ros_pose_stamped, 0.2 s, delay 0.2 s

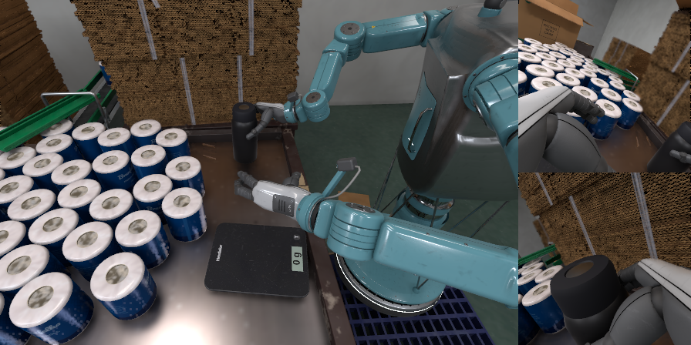R 639 137 113, 62 62 -48, 71 -70 1, 70, tips 15 4 125, 21 89 125, 4 90 125. L 496 387 179, 31 -86 -41, -94 -34 0, 96, tips 15 12 123, 21 -106 124, 4 -106 125. Camera 408 781 565, 20 -71 -68, -96 -28 1
right_pose: {position: {x: 0.6391, y: 0.1368, z: 0.1130}, orientation: {x: -0.794, y: -0.333, z: -0.470, w: 0.194}}
right_gripper: {position: 0.0700}
right_thumb: {thumb_x: 0.0154, thumb_y: 0.0044, thumb_z: 0.1247}
right_index: {index_x: 0.0212, index_y: 0.0887, index_z: 0.1254}
right_middle: {middle_x: 0.0042, middle_y: 0.0901, middle_z: 0.1252}
left_pose: {position: {x: 0.4961, y: 0.3875, z: 0.1795}, orientation: {x: 0.686, y: -0.482, z: 0.446, w: 0.313}}
left_gripper: {position: 0.0960}
left_thumb: {thumb_x: 0.0151, thumb_y: 0.0120, thumb_z: 0.1231}
left_index: {index_x: 0.0212, index_y: -0.1057, index_z: 0.1242}
left_middle: {middle_x: 0.0041, middle_y: -0.1062, middle_z: 0.1253}

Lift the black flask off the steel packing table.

right_pose: {position: {x: 0.6374, y: 0.1403, z: 0.1272}, orientation: {x: -0.794, y: -0.333, z: -0.470, w: 0.194}}
right_gripper: {position: 0.0541}
right_thumb: {thumb_x: 0.0184, thumb_y: 0.0493, thumb_z: 0.1152}
right_index: {index_x: 0.0202, index_y: 0.0593, index_z: 0.1215}
right_middle: {middle_x: 0.0042, middle_y: 0.0736, middle_z: 0.1231}
left_pose: {position: {x: 0.4962, y: 0.3873, z: 0.1795}, orientation: {x: 0.686, y: -0.482, z: 0.446, w: 0.312}}
